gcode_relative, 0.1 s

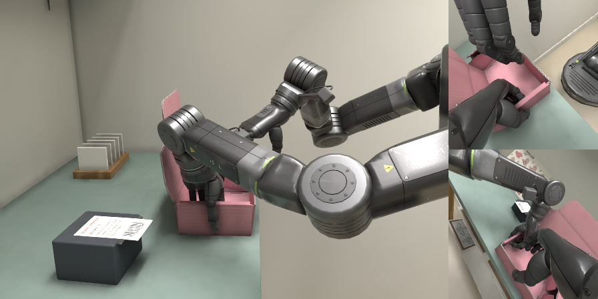R 472 -25 925, 7 3 -100, 84 54 8, 52, tips 15 14 124, 21 80 125, 4 80 125, -12 81 122, -28 83 109. L 551 44 825, -15 26 -95, 5 97 25, 6, tips 15 -38 123, 20 -60 125, 4 -59 126, -12 -56 121, -28 -57 109. Base. Camera 416 780 1200, 15 -95 -28, -99 -15 -1

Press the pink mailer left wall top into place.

T1 G91 G1 X1.4 Y12.5 Z-3.6 A0.0 B0.0 C-4.0 S51.9
T2 G91 G1 X0.1 Y0.3 Z-0.1 A0.0 B0.0 C0.0 S0.6
